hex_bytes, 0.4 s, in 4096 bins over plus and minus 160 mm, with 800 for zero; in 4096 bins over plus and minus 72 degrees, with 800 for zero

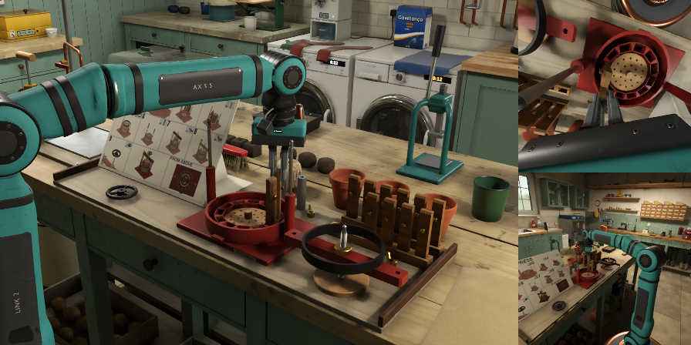R 43 504 1178, 0 100 0, -99 0 16, 11. Camera 660, 0 39 92, 100 0 0

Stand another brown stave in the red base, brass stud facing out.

8067FE843800800800FFF
